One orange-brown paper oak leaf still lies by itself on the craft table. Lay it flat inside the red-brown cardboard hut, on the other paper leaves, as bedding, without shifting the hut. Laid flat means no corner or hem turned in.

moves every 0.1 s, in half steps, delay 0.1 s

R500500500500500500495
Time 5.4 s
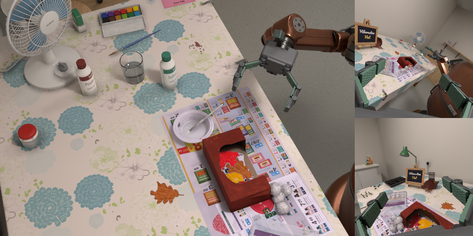C553 R537787475458507410410481540138e630832564 L631777354423514563556468576138e738817357

R487508496501502499500
R468518488504502496487
R441536476509504490500
R417550466516508485486
R400560462520512480500
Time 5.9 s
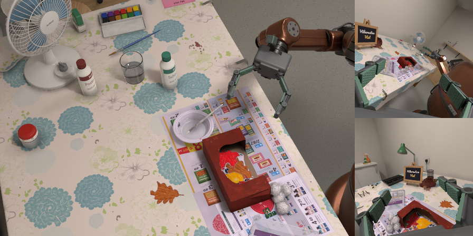C553 R530791472457512410410483541123e625832566 L631777353423514562556468576138e738817357

R394564459524514479485
R391568459526514477500
R391570459527516476486e350430524
R394572459528516474500
R394572459530518473486
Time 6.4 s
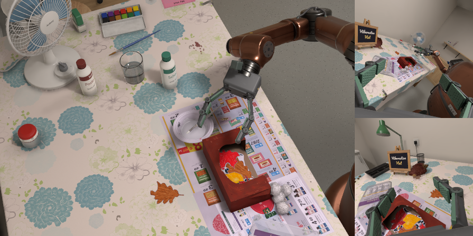C553 R507806463453535419412491547099e595819575 L631777354423514562556468576138e738817357

R396572461530518473500
R399574460530518473491
R401578460530516473500
R403582462528516474500
R406586461527514476500
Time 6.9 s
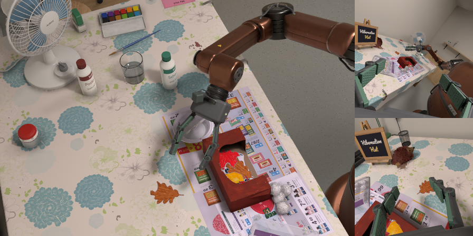C553 R484823453455561435417497556085e562806569 L631777354423514562556468576138e738817357

R413590463524514479500
R426586466520512483500
R442582472513510488500
R462568480509506492500
R478554486
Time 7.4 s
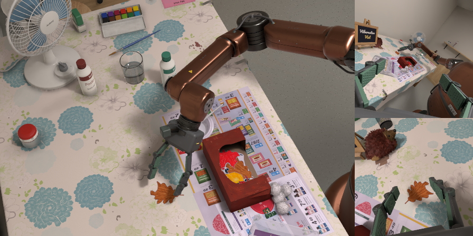C553 R467843445460576449422500563085e540800551 L631777353423514562556468576138e738817357

R490532491
R496516496
hold
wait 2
R501502501
R504506501
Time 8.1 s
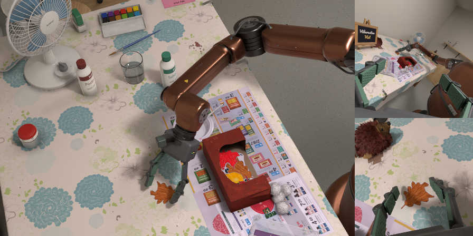C553 R465848444460577450422500563085e539802549 L631777353423514563556468576138e738817357

R504510501
R504510501
R504510501
R503510500
R501512501
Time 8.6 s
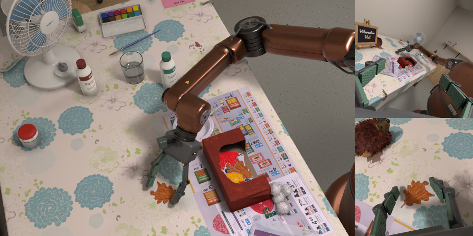C553 R466850444460577450422500563085e540803550 L631777353423514563556468576138e738817357

R500512500
R500512500
R500512500
R500500500
hold
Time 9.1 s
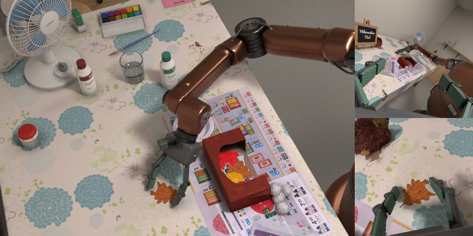C553 R466852444460577450422500563085e540804550 L631777354423514563556468576138e738817357

hold
hold
hold
hold
R501500501500500500495
R501500501500500500460
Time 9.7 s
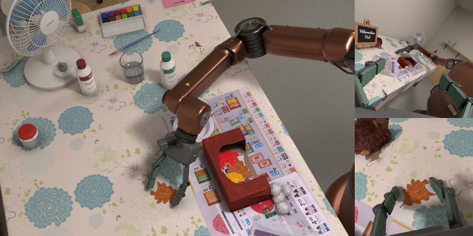C553 R466852444460577450422500563085e540804550 L631777353423514563556468576138e738817357

R500502503500500500460
hold
R499504501500500500472
hold
hold
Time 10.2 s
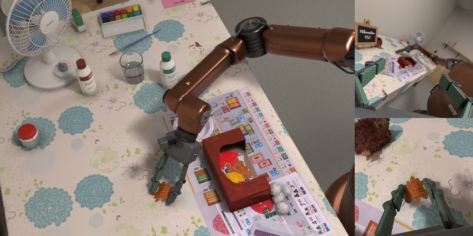C553 R466851444459576450422500563050e541804550 L631777354423514563556468576138e738817357

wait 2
R500506500
R500496500
R500482500501502499500
R501462501501504499500
R506440500503508497500
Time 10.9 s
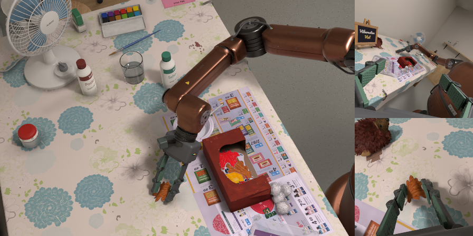C553 R466850444460577450423500563043e540803550 L631777353423514563556468576138e738817357

R511428502502514494500
R514424505504520493500
R516434506505522491500
R516446506507520493500
R510468504504514496500
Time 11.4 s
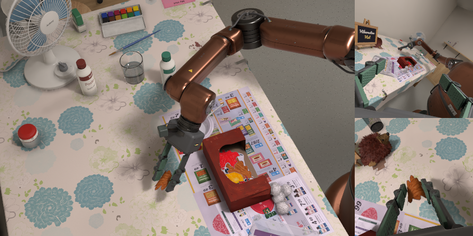C553 R468835445457580458431502572043e537794550 L631777354423514563556468576138e738817357

hold
hold
hold
hold
R520486505501502499500
R542474510503506497500
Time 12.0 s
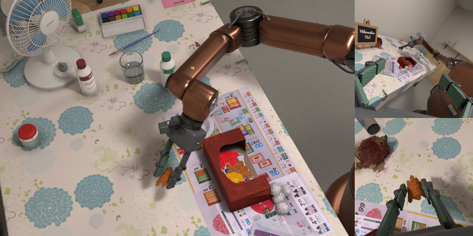C553 R469832446457581461435502576043e535791549 L631777353423514563556468576138e738817357

R569458516504512496500
R590450522505518494500
R605448527505522491500
R614454529506526490500
R618470533508526488500
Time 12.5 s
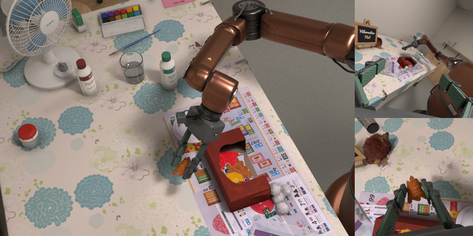C553 R484824449456583467442502582043e537787553 L631777353423514563556468576138e738817357

R621484533508528488500
R621506533508528488500
R618526533508526488500
R602552530506522490500
R585572525506518490500
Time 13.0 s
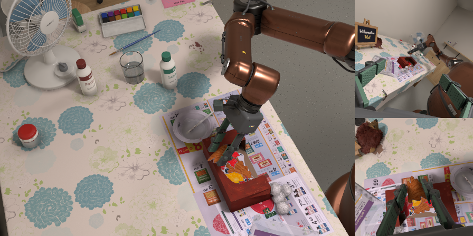C553 R510821456457588480461501592043e537784554 L631777353423514563556468576138e738817357

R553588515504512493500
R526592507504508496500e503512503
R501584501e504514504
R489568498e503512503
R484550494e501514501
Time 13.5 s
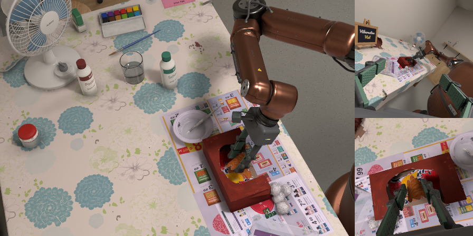C553 R521839459458590487470500595043e538786554 L631777353423514563556468576138e738817357

R486536495e501510501
R491518498
R497508500
hold
hold
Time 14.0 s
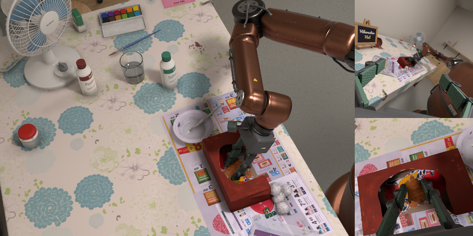C553 R519847459459590487470500595043e538788554 L631777354423514563556468576138e738817357

hold
R500498500500500500535
hold
hold
hold
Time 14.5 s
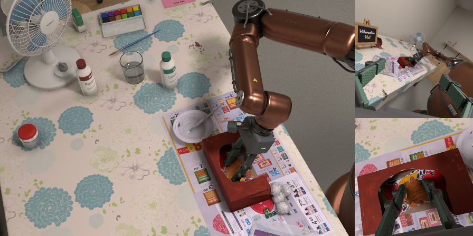C553 R519847459459590487470500595054e538788554 L631777353423514563556468576138e738817357

hold
hold
hold
hold
R501496501
R506478502
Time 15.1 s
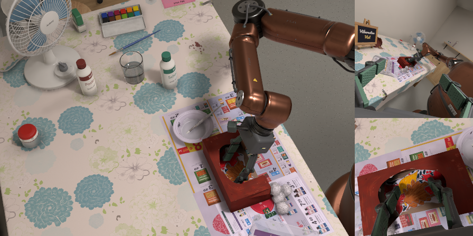C553 R519847459459590487470500595078e538788554 L631777353423514563556468576138e738817357

R510452504
R517420505
R526396507
R527386508e486462495
R526388510500500500500e486438498
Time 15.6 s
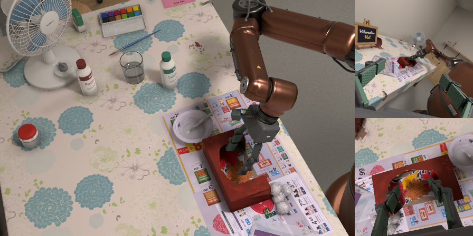C553 R522832460459590487469500595078e537785554 L631777353423514563556468576138e738817357

R520408507e487438494
R516432503e491444495 Le500500500
R509462502e494464495
hold
hold
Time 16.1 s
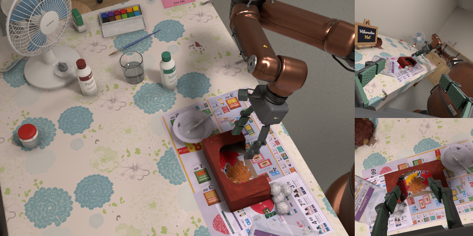C553 R526816461459590487469500595078e535774553 L631777353423514563556468576138e738817357

hold
hold
hold
hold
hold
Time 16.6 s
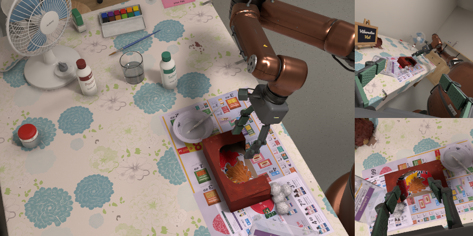C553 R526816461459590487469500595078e535773553 L631777353423514563556468576138e738817357

hold
hold
hold
hold
hold
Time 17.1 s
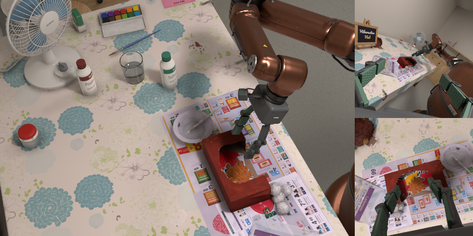C553 R526816461459590487469500595078e535773553 L631777353423514563556468576138e738817357

done
